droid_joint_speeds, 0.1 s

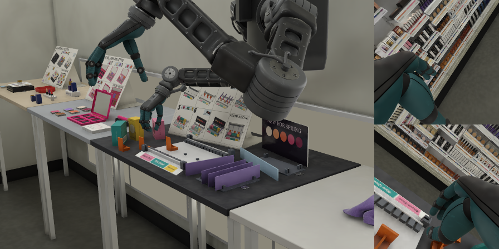R joints -24 35 27 101 73 -65 -55, 382 -479 105, 5 3 -100, 83 55 6, 21, tips 15 29 124, 23 64 126, 6 65 125, -10 40 66. L joints 33 61 -12 132 58 -98 42, 460 301 433, 0 0 -100, -100 0 0, 96, tips 15 12 123, 21 -106 124, 4 -106 125, -12 -107 122. Torso joints 531. Base. Camera 398 1477 617, -8 -97 -25, -100 9 -4

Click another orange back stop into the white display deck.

[0.98, 0.32, -0.57, -0.93, 0.04, -0.08, -0.20, 0.79, 0.000, 0.000, 0.000, 0.000, 0.000, 0.000, 0.000, 0.000, 0.000, 0.000, 0.000, 0.000, 0.00, 0.00, 0.00, 0.00, 0.00, 0.00, 0.00, 0.00, 0.000, 0.000, 0.000, 0.000, 0.000, 0.000, 0.000, 0.000, 0.000, 0.000, 0.000, 0.000, 0.000, 0.000, 0.000, 0.00]
